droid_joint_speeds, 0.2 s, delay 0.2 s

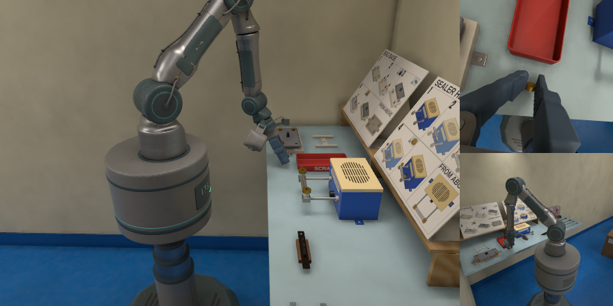R joints -46 40 134 -115 26 -26, 405 247 30, 48 -8 -88, 8 -99 13, 16. Torso joints 205. Base. Camera 527 -956 644, -24 87 -43, 97 25 -5

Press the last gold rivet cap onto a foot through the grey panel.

[-0.29, 0.34, 0.12, -0.14, 0.96, 0.73, 0.87, 0.000, 0.000, 0.000, 0.00]
